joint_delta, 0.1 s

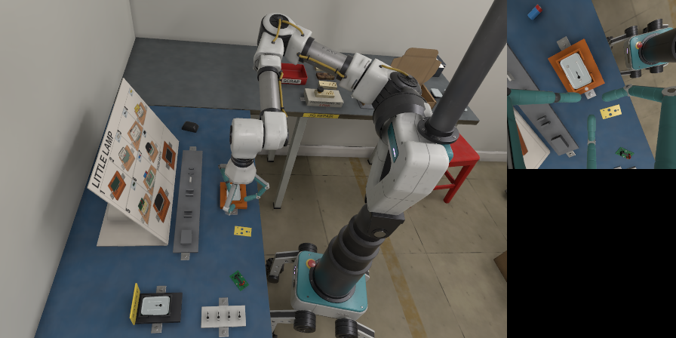R joints 105 21 -105 125 91 -76 -34, 438 42 37, 0 0 -100, -73 69 0, 41, tips 0 -27 168, 24 13 168, -23 14 168. Torso joints 291. Base. Camera 393 627 864, 1 -67 -74, -98 -15 12

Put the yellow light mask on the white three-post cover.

R491453506483497502303499t500500500i500500500m501499500 T501 B500500500
